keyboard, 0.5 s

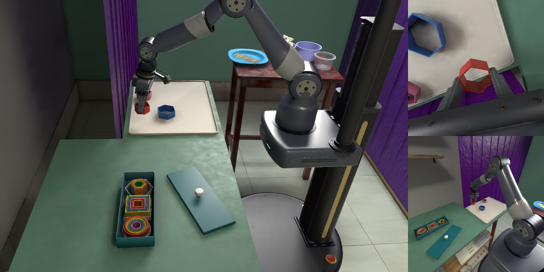R -194 668 1182, -14 99 1, -6 0 -100, 49. Base. Camera 754, 3 56 83, 100 -6 0

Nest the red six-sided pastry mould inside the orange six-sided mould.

> d30 r7 s111 q3 x9
